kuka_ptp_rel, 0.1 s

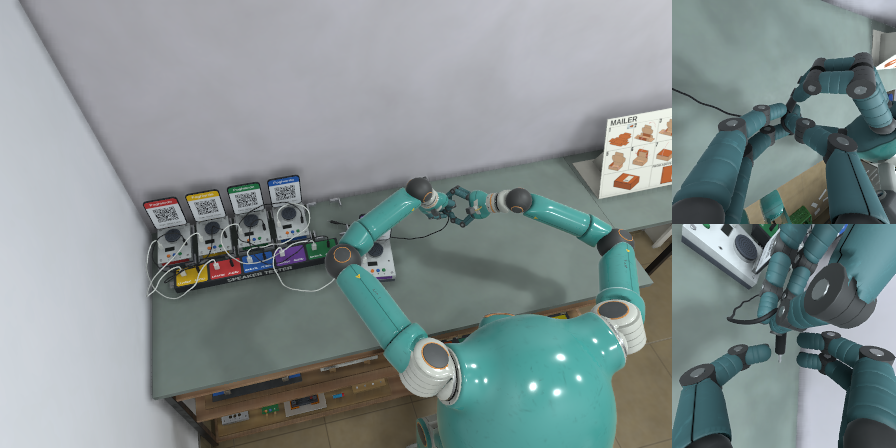R joints 75 55 -44 106 -110 50 -142, 597 -37 187, 49 64 -58, 68 13 72, 25, tips 0 -22 130, 12 20 131, -12 20 131. L joints 103 50 -66 91 -84 62 -33, 573 -13 204, 21 -52 -83, -16 -85 50, 0, tips 0 9 144, 12 -5 147, -12 1 145. Torso joints 436. Base. Camera -256 503 1388, 58 -12 -80, -21 -98 -1

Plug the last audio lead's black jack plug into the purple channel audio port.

R: PTP_REL {A1 -1.41, A2 0.61, A3 0.94, A4 0.02, A5 0.93, A6 -1.44, A7 0.36}
R: GRIP(25.1)
L: PTP_REL {A1 0.06, A2 0.05, A3 0.06, A4 -0.02, A5 0.10, A6 0.09, A7 -0.05}
